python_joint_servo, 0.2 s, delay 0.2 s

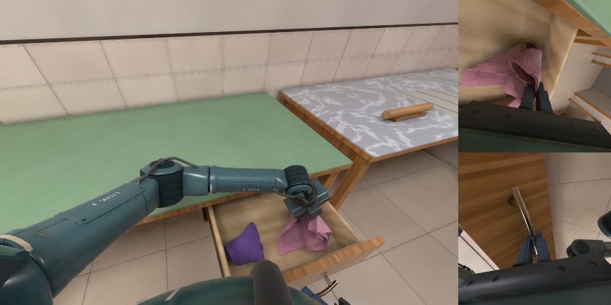R joints -46 43 -15 126 -142 10 -107, 253 -161 704, 65 57 -51, -46 -24 -85, 9. L joints 65 -2 -88 75 -123 56 -73, 459 -188 773, 22 -47 -85, 39 -76 52, 8. Torso joints 336. Base. Camera 113 15 1273, 75 14 -65, 18 -98 0
right.servo_j([-0.807, 0.751, -0.264, 2.204, -2.474, 0.182, -1.860])
right.gripper.move(0.009)
left.servo_j([1.129, -0.037, -1.538, 1.308, -2.153, 0.972, -1.267])
left.gripper.move(0.008)
torso.move(0.336)
base.move(0.000, 0.000, 0.000)

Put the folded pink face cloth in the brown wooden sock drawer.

right.servo_j([-0.807, 0.753, -0.268, 2.205, -2.471, 0.179, -1.859])
right.gripper.move(0.000)
left.servo_j([1.059, 0.052, -1.590, 1.379, -2.224, 0.916, -1.238])
left.gripper.move(0.004)
